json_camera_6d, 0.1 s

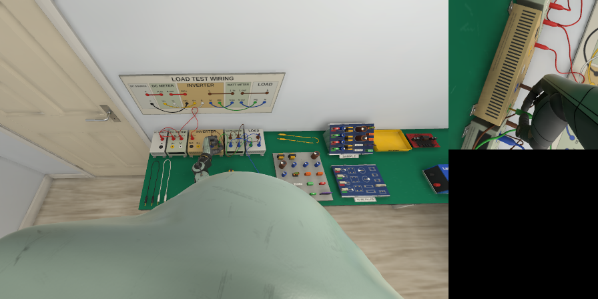R -21 -43 1062, 76 -31 57, -58 -72 38, 0, tips 21 45 128, 25 67 131, 8 55 75, -14 52 67. Base. Head 15 61. Camera 1001, 0 -48 -88
{"arm": {"position": [-0.021, -0.043, 1.062], "rotation": [-0.293, 0.620, 0.728, -0.582, -0.720, 0.378], "gripper": 0.000, "thumb": [0.021, 0.045, 0.128], "index": [0.025, 0.067, 0.131], "middle": [0.008, 0.055, 0.075], "ring": [-0.014, 0.052, 0.067]}, "base": [0.000, 0.000, 0.000], "head": [0.263, 1.072]}

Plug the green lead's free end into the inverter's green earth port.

{"arm": {"position": [-0.021, -0.042, 1.063], "rotation": [-0.292, 0.621, 0.727, -0.582, -0.719, 0.381], "gripper": 0.000, "thumb": [0.026, 0.065, 0.117], "index": [0.029, 0.047, 0.117], "middle": [0.008, 0.055, 0.074], "ring": [-0.014, 0.052, 0.067]}, "base": [0.000, 0.000, 0.000], "head": [0.265, 1.072]}
